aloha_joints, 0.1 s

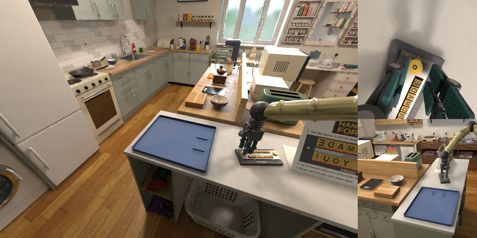R joints 135 56 31 117 -76 -64 -50, 641 -362 952, 0 -1 -100, 100 10 0, 32. Torso joints 643. Base. Camera 138 -1 1508, 81 0 -59, -1 -100 0
[2.361, 0.974, 0.548, 2.037, -1.322, -1.120, -0.880, 0.28, 0.643, 0.000, 0.000, 0.000]

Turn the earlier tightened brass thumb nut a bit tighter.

[2.358, 0.982, 0.560, 2.049, -1.326, -1.126, -1.030, 0.29, 0.642, 0.000, 0.000, 0.000]
